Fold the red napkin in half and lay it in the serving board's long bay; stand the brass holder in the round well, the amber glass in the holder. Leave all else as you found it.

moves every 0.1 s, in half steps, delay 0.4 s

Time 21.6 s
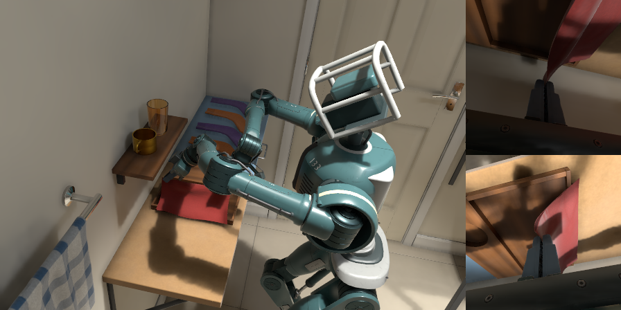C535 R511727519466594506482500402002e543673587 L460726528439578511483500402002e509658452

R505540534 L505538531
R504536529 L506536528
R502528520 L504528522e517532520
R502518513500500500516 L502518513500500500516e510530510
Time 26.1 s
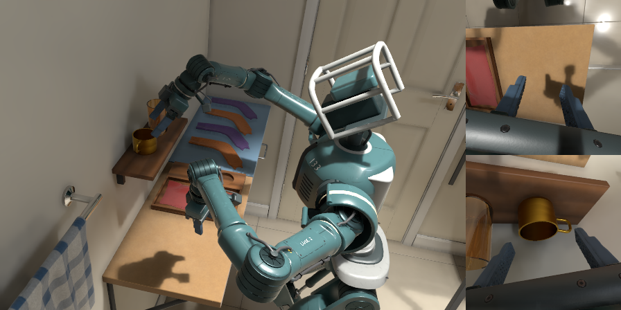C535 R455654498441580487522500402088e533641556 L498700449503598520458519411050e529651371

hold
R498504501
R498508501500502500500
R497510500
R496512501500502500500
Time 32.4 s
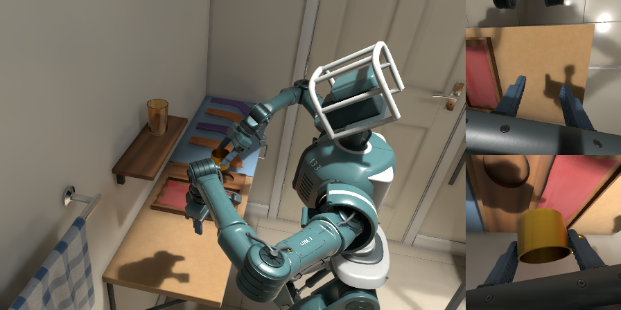C535 R507713546442580483529500404068e586672614 L498700449503598520458520411050e529651371

R502540513
R500524507
R502510503
hold
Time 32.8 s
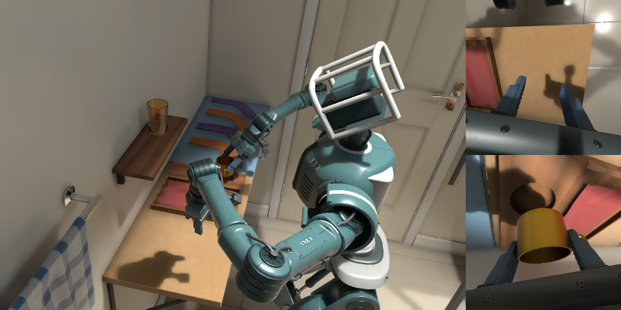C535 R513729556442580481531500405068e599674615 L498700449503598520458519411050e529651371

R500500500
hold
hold
R500502500
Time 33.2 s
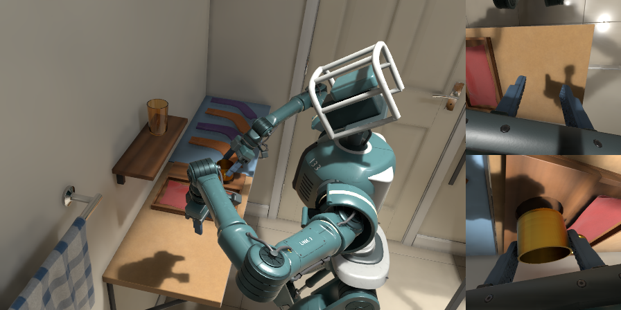C535 R513733558442580481531500405068e600675615 L498700449503598520458519411050e529651371

R502506499
R502510499
R502510499500498500500
R502510499
R500510500
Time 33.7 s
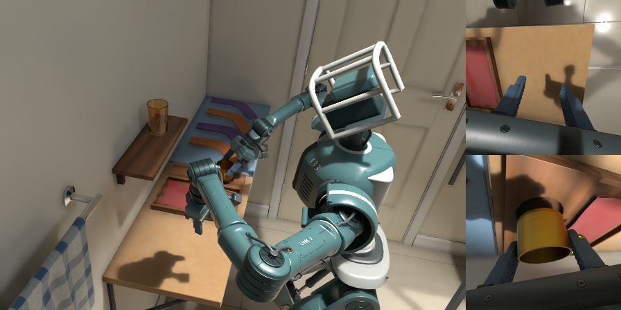C535 R513734558442580482531500405068e600675615 L498700449503598520458519411050e529651371

R500510500
R500510500
R500510500
R500510500
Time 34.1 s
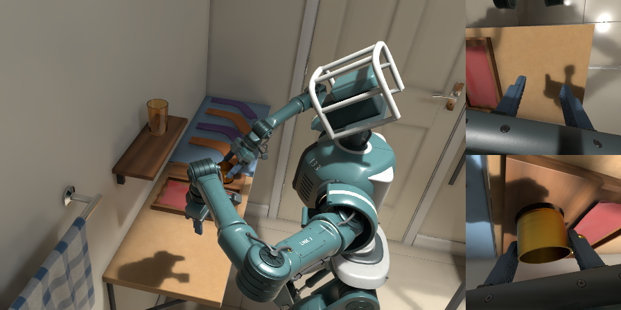C535 R513736557443580481531500405068e600676615 L498700449503598520458519411050e529651371

R502512499
R502512499
R500510500
R498510501
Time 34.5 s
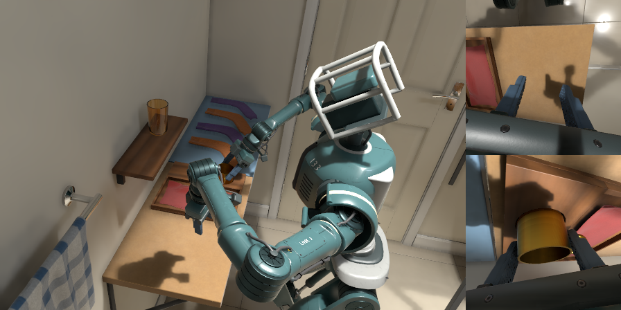C535 R513738557443580481531500405068e599677615 L498700449503598520458519411050e529651371

R500500500
hold
hold
hold
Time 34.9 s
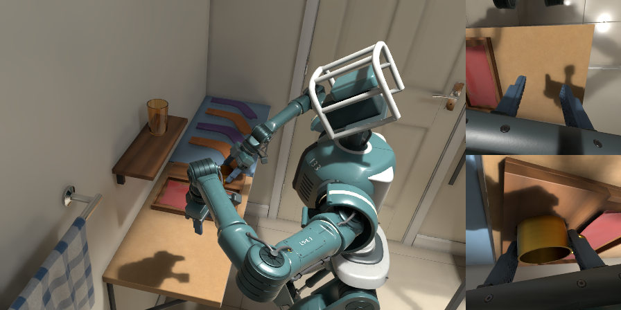C535 R513740557443580481531500405068e599677615 L498700449503598520458519411050e529651371

hold
hold
R500500500502500499520
hold
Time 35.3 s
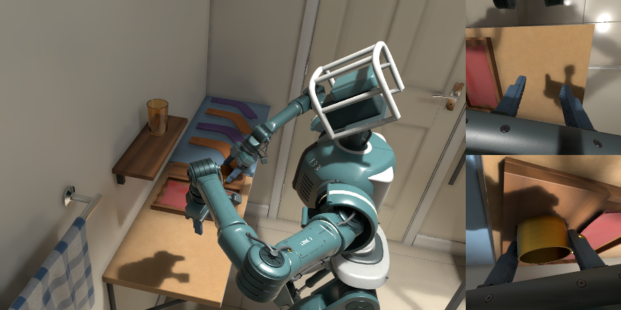C535 R513740557443580481531500405068e599677615 L498700449503598520458519411050e529651371

hold
hold
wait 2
R501492502
R504480502500500500508
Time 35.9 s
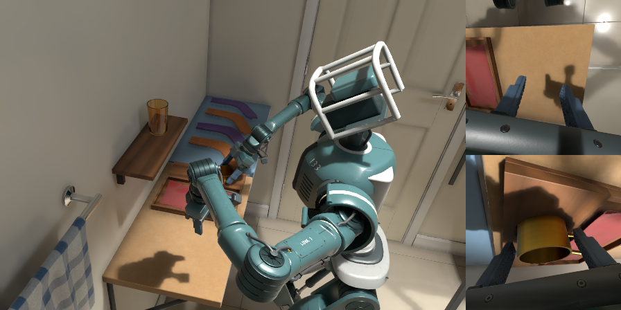C535 R513741557443580482531500405088e599677615 L498700449503598520458519411050e529651371

R504462499
R502448496499502498500
R491432487499504498500
R481424477500504497500
R469418468500504497500
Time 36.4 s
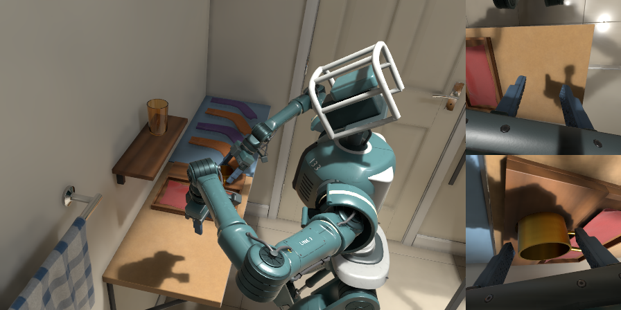C535 R513739557443580482531500405088e600677615 L498700449503598520458519411050e529651371

R461412464500506497500
R459412461500508497500
R461414459500508497500e417472481 Le500500500
R460412462500506497500
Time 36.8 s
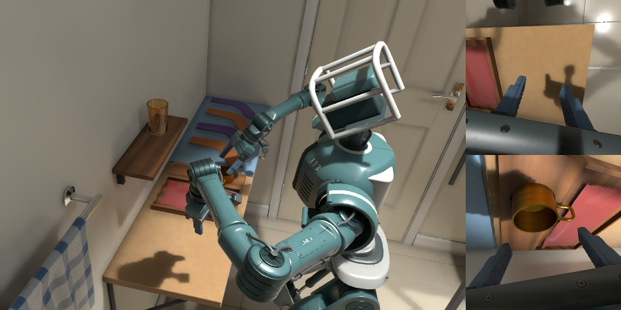C535 R512725555444581483529500404096e597674615 L498700449503598520458519411050e529651371

R460412462502506499500
R462414461499506498500
R461412459499506498500
R460414462500506497500
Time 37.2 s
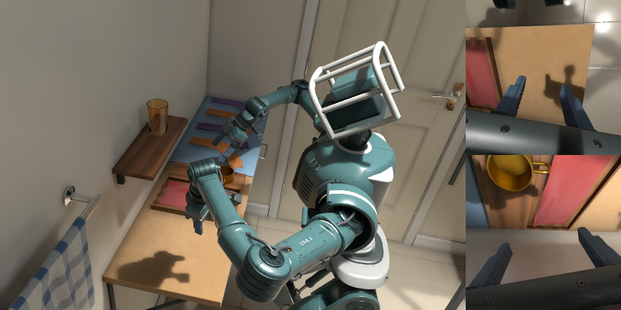C535 R503706546445582486524499403096e580671612 L498700449503598520458519411050e529651371

R460414462500506497500
R462414461500506497500
R462414461502508499500
R460412462502508499500
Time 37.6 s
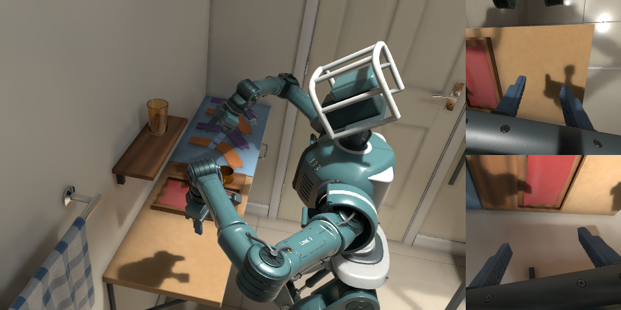C535 R496689539445583488520499402096e564662605 L498700449503598520458519411050e529651371

R460414462500506497500
R456422467499504498500
R450436475500504500500
R437456489500504500500
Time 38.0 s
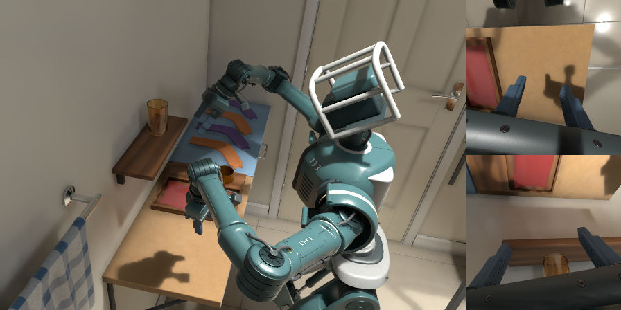C535 R486668530447584492515500401096e551651593 L498700449503598520458519411050e529651371

R430474502
R427486511
R429492515
R444498511
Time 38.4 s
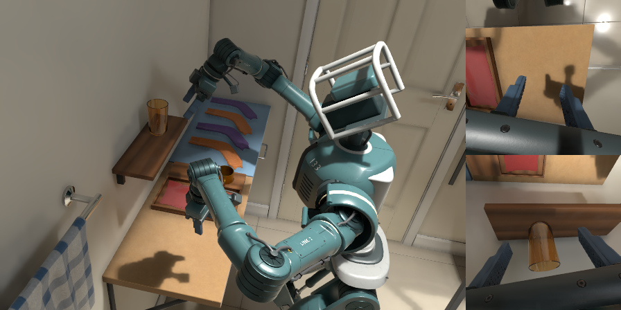C535 R476650523448585494511499401096e543641578 L498700449503598520458519411050e529651371

R465500506
R484498505
R494498502500500500500
R498500501
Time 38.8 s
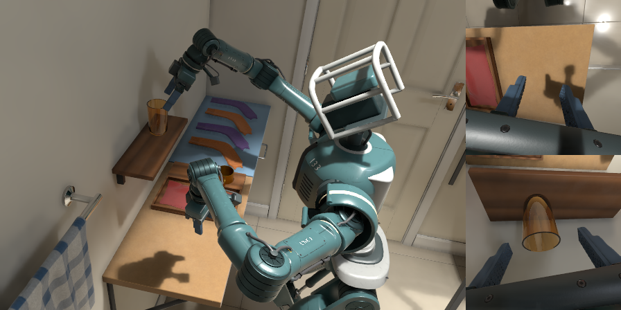C535 R462647524448585494510499401096e539638568 L498700449503598520458519411050e529651371

hold
hold
hold
R501500502
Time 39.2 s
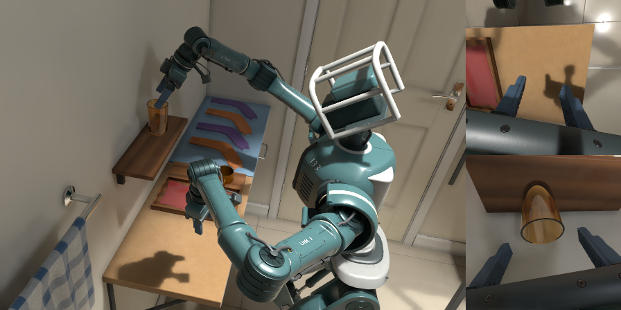C535 R456646526448585494510499400096e537637565 L498700449503598520458519411050e529651371

hold
hold
hold
R500502500
R497506500
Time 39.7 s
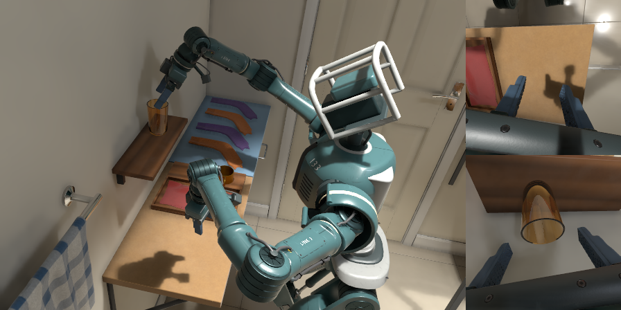C535 R456646526448585494510499400096e537638565 L498700449503598520458519411050e529651371

R494510499
R496510498
R496508498
R496508498
R494508499501498502500
R494508499
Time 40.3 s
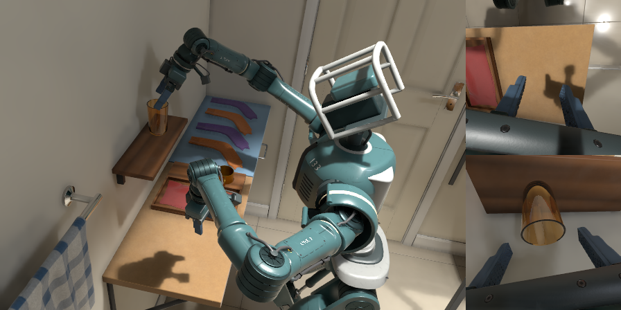C535 R455647526448585494510499400096e537638565 L498700449503598520458519411050e529651371

R496510498
R497510500
R498510501
R498510501
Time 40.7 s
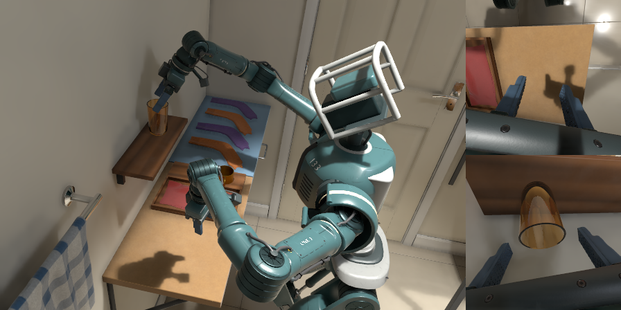C535 R454649525448585494510500401096e537639565 L498700449503598520458519411050e529651371

R497512500
R497510500
R499510498
R499510498
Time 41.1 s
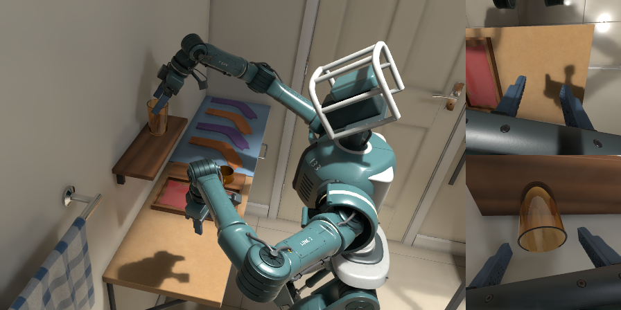C535 R454651525448585494511500401096e536640566 L498700449503598520458519411050e529651371

R497510500
R498510501
R498510501
R497510500
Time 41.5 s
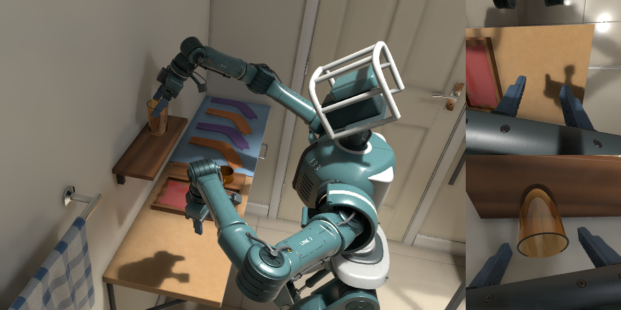C535 R453653525448585494511500401096e536641566 L498700449503598520458519411050e529651371

R497508500
R500504500
hold
hold
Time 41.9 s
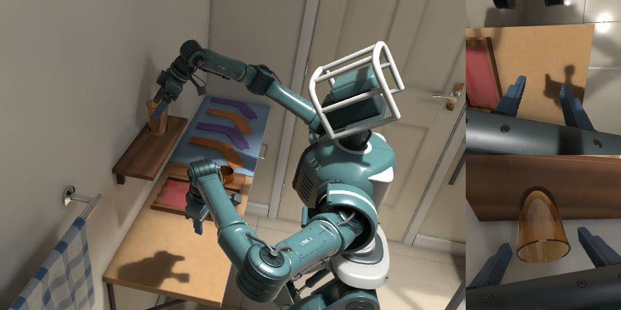C535 R453656525448585494511500401096e536643567 L498700449503598520458519411050e529651371

R500500500500500500460
R500500500500500500460
R500500500500500500464
hold
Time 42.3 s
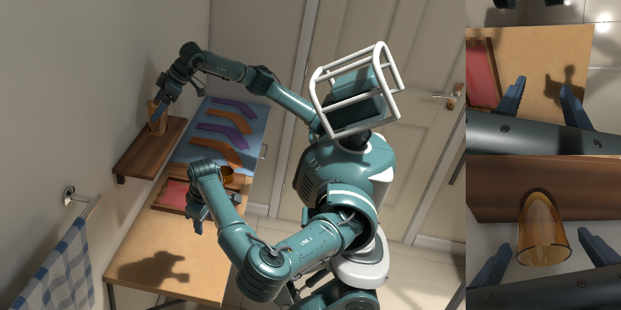C535 R453657525448585494511500401096e536643567 L498700449503598520458519411050e529651371

hold
hold
hold
hold
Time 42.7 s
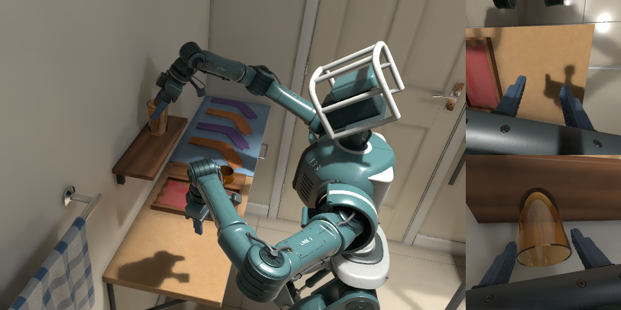C535 R453657525448585494511500401077e536643567 L498700449503598520458519411050e529651371

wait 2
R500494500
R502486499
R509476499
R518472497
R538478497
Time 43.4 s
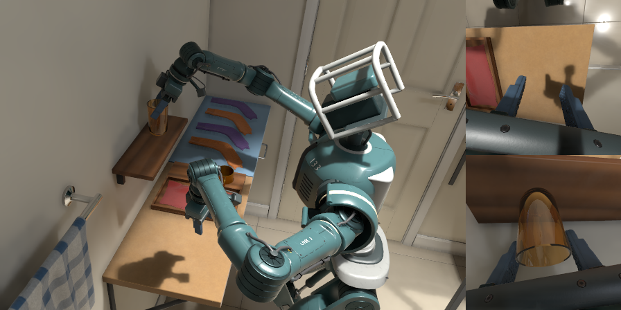C535 R453657525448585494511500401064e536643567 L498700449503598520458519411050e529651371

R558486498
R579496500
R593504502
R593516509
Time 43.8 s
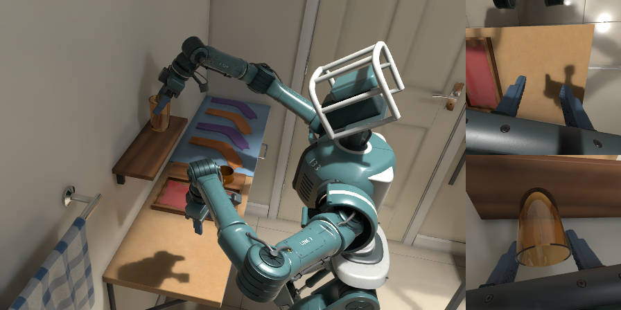C535 R455652524448585494511500401065e536641567 L498700449503598520458519411050e529651371

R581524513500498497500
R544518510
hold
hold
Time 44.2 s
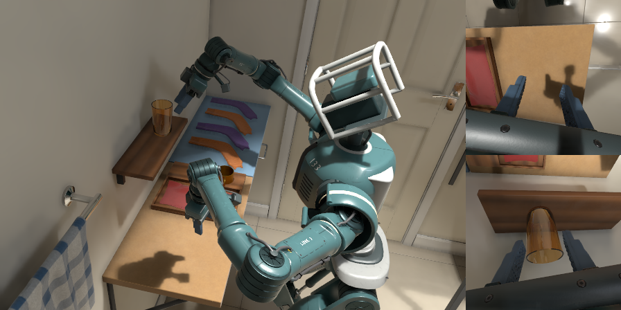C535 R470651524447585494511500401055e542641577 L498700449503598520458520411050e529651371

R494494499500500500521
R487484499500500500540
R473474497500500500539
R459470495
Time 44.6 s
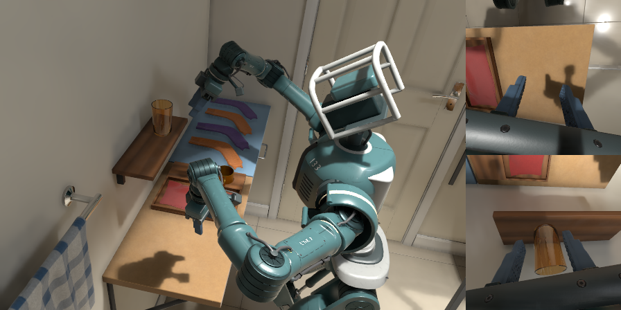C535 R481655526448585494512500401055e546643584 L498700449503598520458520411050e529651371

R448474496
R442482495
R439490495
R442494495500502500500
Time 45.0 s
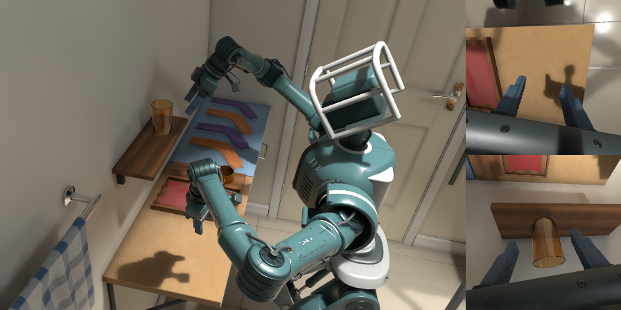C535 R478651526448585494512500401075e545641581 L498700449503598520458519411050e529651371

R456498497
R472500498
R487500499
hold
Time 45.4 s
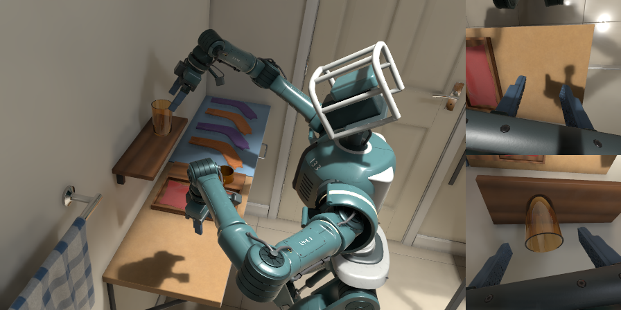C535 R464647525448585494511500401096e540639573 L498700449503598520458519411050e529651371

hold
R500500500
R497504500
R494508499
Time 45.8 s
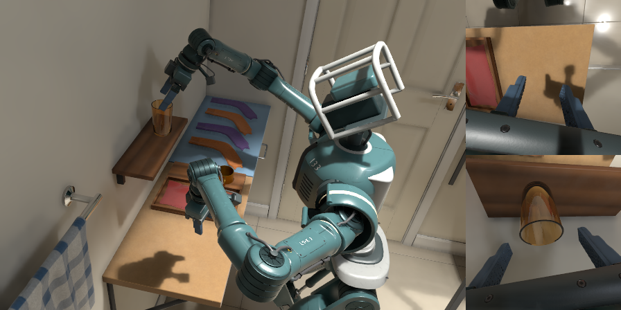C535 R459647524448585495511500401096e538638567 L498700449503598520458519411050e529651371

R493510500
R493510500500498500500
R496510501
R496510501
R497510500
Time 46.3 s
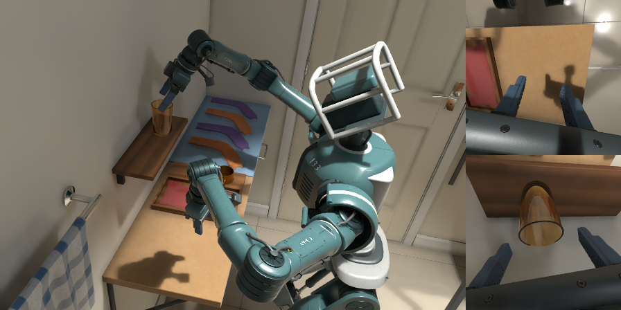C535 R458648524448585495511500401096e538638567 L498700449503598520458519411050e529651371

R497510500
R497510500
R497510500
R497510500
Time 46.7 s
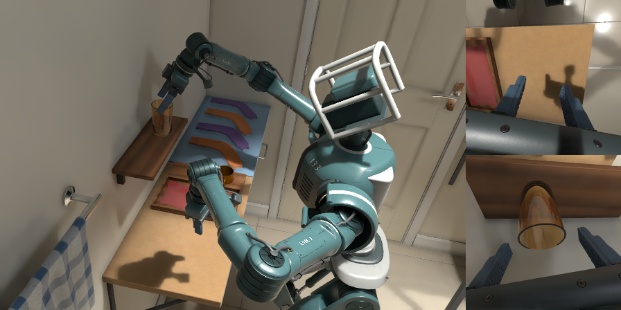C535 R457650525448585494512500401096e537640567 L498700449503598520458519411050e529651371

R498510501
R500510500
R499510498
R497510500
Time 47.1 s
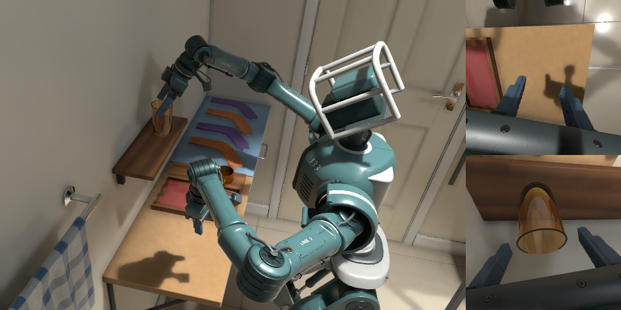C535 R457652524448585494512500401096e537641568 L498700449503598520458519411050e529651371

R497512500
R498512501
R498510501
hold
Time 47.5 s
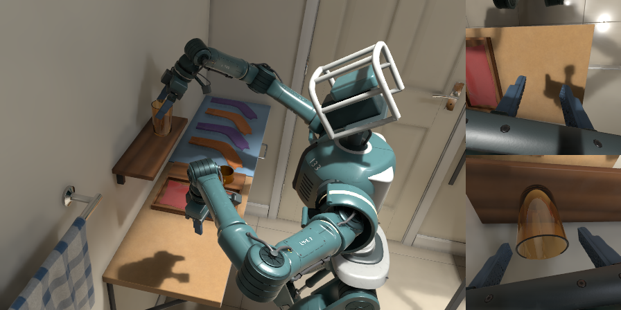C535 R456654524448585494512500401096e537642568 L498700449503598520458519411050e529651371

hold
R500500500500500500460
R500500500500500500460
R500500500500500500460
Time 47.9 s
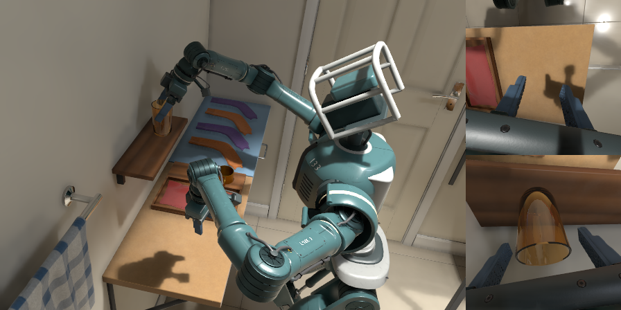C535 R456657524448585494512500401096e537643569 L498700449503598520458519411050e529651371

hold
hold
hold
hold
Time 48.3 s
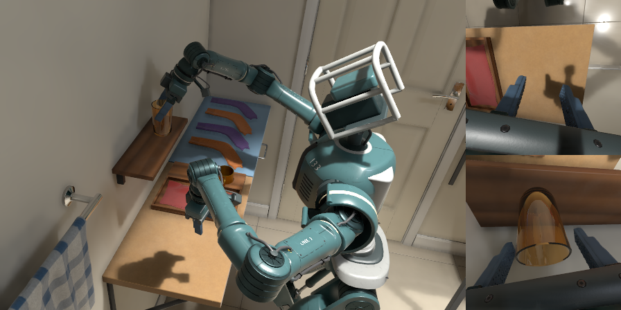C535 R456657524448585494512500401085e537643569 L498700449503598520458519411050e529651371

hold
R502492499
R503486498
R510476497
R520472498
R543476498
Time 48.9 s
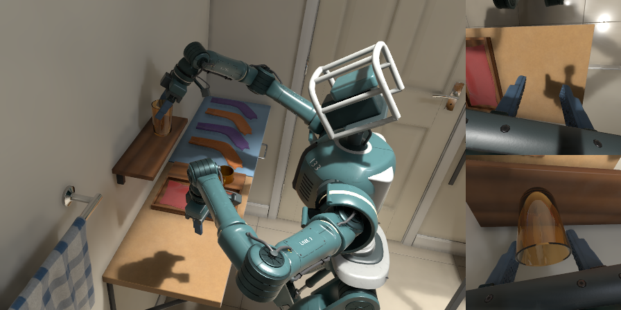C535 R456657524448585494512500401065e537643569 L498700449503598520458519411050e529651371

R567488501
R588500505
R597510511
R591532520500496500500
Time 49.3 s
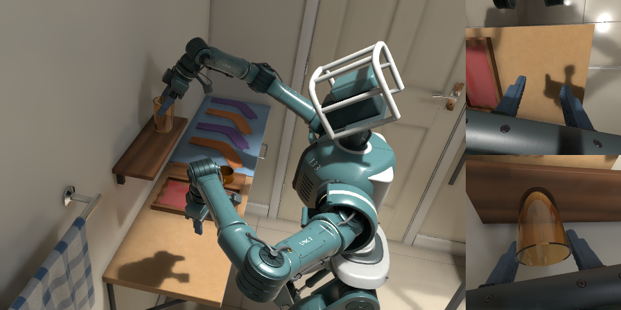C535 R458653524448585494512500401065e537641569 L498700449503598520458519411050e529651371

R577552531500494500500
R562570541499492498500
R552582548499490498500
R549588551500490497500
